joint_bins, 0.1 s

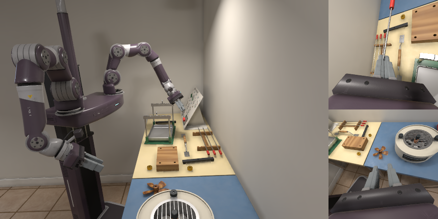R joints 64 25 51 93 -112 -53 -167, 330 -359 218, 58 50 -64, 65 -76 0, 26. L joints 36 19 57 80 86 41 -17, 486 318 238, 61 -37 -70, -79 -22 -57, 4. Torso joints 849. Base. Camera 800 -876 631, -33 89 -30, 94 33 -5

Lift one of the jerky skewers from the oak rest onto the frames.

128 128 128 128 128 128 128 71 134 112 127 143 119 132 131 0 128 128 128 128
